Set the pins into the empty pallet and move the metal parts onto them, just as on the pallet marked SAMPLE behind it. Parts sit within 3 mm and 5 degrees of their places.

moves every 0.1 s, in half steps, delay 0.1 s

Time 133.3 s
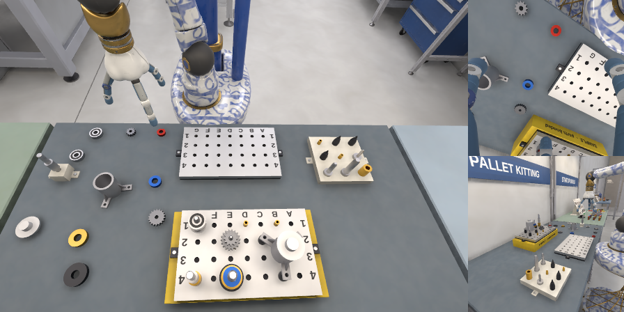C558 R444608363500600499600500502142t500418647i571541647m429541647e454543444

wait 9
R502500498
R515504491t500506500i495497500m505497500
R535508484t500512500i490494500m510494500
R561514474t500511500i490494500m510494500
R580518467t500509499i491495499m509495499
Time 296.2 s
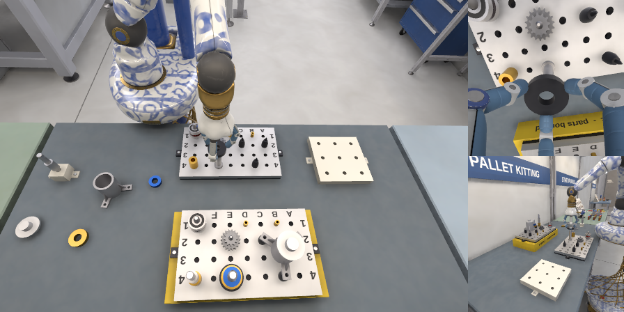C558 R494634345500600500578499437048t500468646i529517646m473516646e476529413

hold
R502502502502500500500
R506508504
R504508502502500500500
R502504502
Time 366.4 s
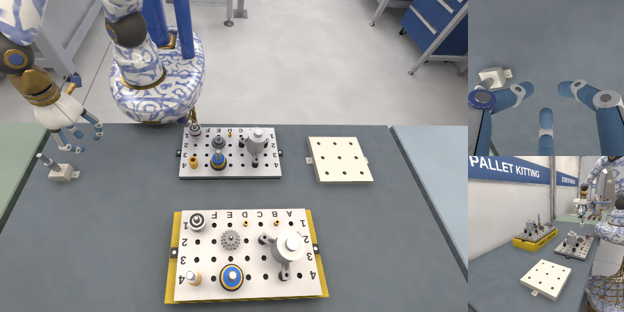C558 R403625343501600500580499440034t500475647i522512647m479512647e442517397

R395508484
R403516487e466530434
R415522489e467530440
R443526491e474524455
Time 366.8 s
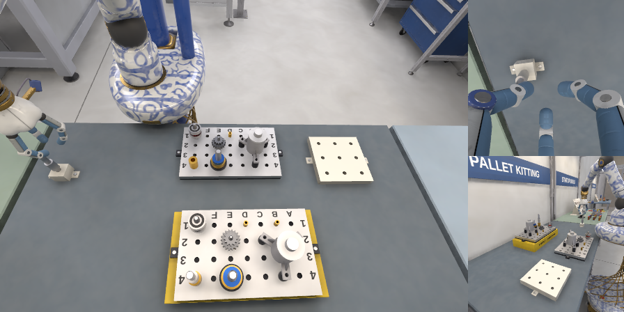C558 R381627339501600500581500441034t500475647i522512647m479512647e434522383

R470526496
R490516499
hold
hold
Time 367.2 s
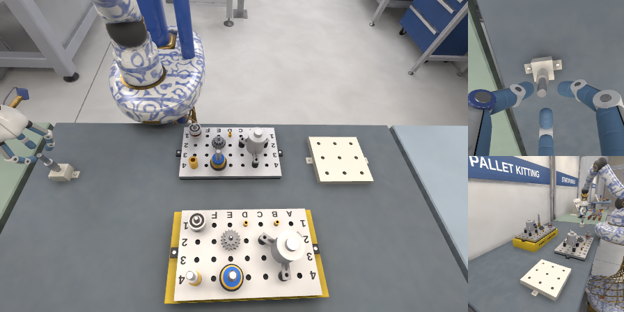C558 R373632338500600500581500441034t500475647i522512647m479512647e430526376

hold
hold
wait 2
R502500500
hold
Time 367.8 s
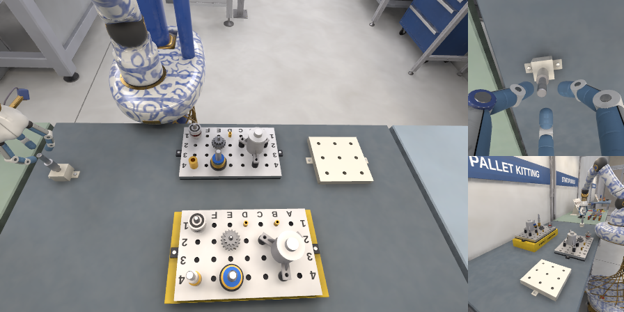C558 R373632338500600500581500441034t500475647i522512647m479512647e430526376

hold
hold
R492510498
R486522497
R488540497
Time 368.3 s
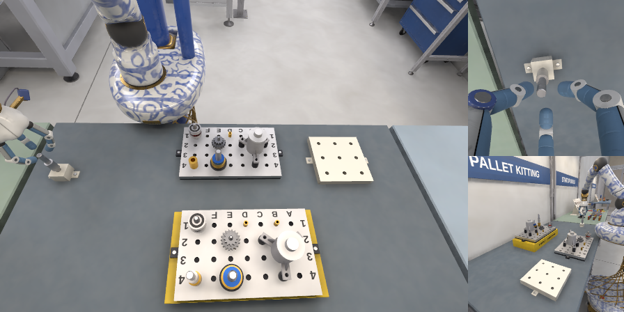C558 R372633338500600500581500441034t500475647i522512647m479512647e430527375

R496554498
R500556500
R500552502e492524472
R500538502
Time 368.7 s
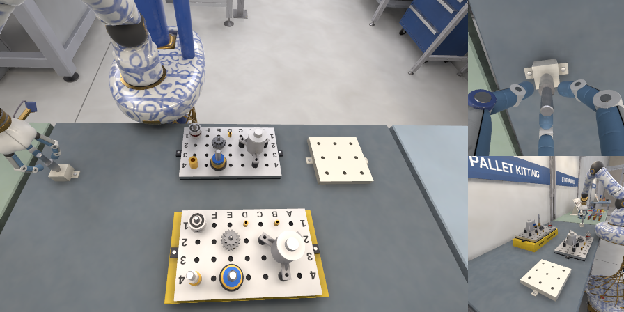C558 R371643337500600500581500441034t500475647i522512647m479512647e427531369

R500524500
R500512500
hold
hold
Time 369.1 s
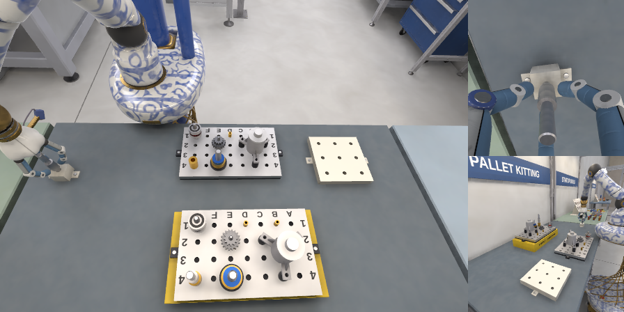C558 R371650337500600500581500441034t500475647i522512647m479512647e426534366

hold
Rt500505500i495498500m504497500
hold
Rt500505500i495498500m504497500
Rt500505500i495497500m505497500
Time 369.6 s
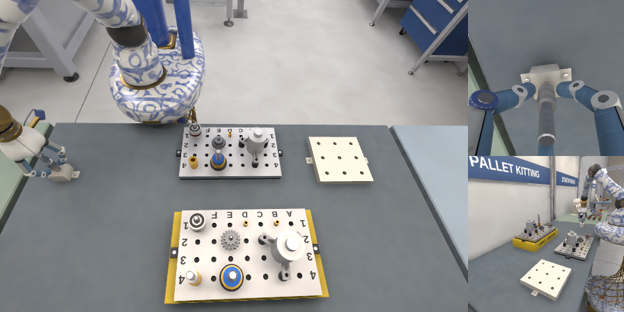C558 R371650337500600500581500441027t500478647i519511647m481511647e426534366

Rt500505500i495497500m505498500
Rt500505500i495497500m505498500
Rt500501499i498498499m502499499
Rt500507496i490494494m510494494
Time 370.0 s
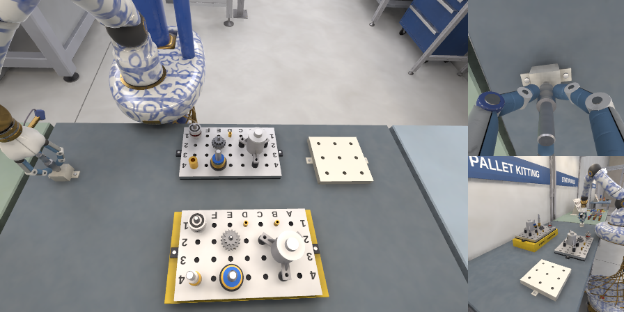C558 R371649337500600500581500441019t500483647i515509648m485509647e426534366

Rt500513493i482489489m517490489
Rt500517491i478487485m522488486
R498490500
R498478500i479488486
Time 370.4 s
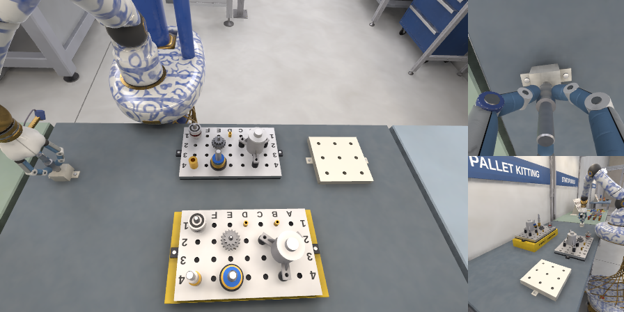C558 R371650337500600500581500441016t500484646i514508647m486507646e426534366

R500468500
R500464500
R506458500
R514450501
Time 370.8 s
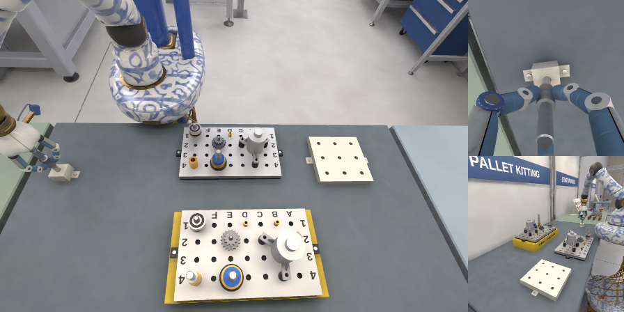C558 R371644337500600500581500441016t500484646i514508646m486507646e427531369

R536450502e532476536
R566460504e547472546
R589472507e551470553
R599480509
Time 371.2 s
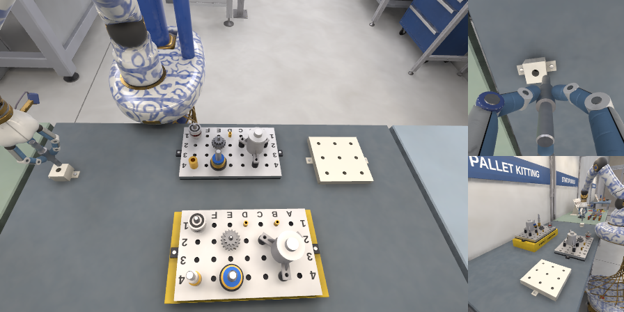C558 R379634338500600500581500441016t500484646i514508646m486507646e434525377

R603488508
R605492508
R605494508502502500500e539486554
R605494508e539492550
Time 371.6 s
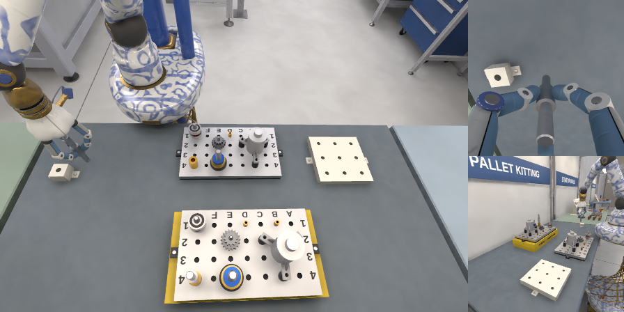C558 R401631340500600500581500441016t500484646i514508646m486507646e443520390

R605494508e533492548
R605494510500500498500e526492545
R605494508e526494541
R605494508e528500537
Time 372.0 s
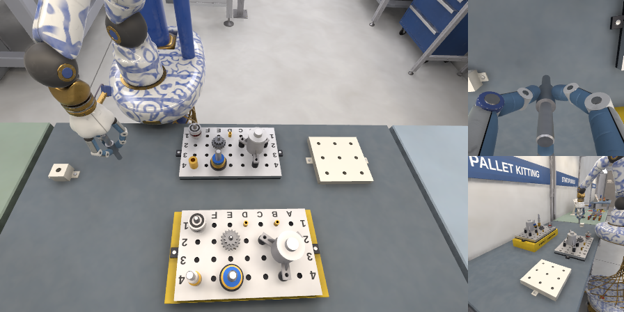C558 R424630342499600500580500440016t500484646i514508646m486507646e450518401

R603494508500502500500
R603494508
R604496506
R604500506e537514520
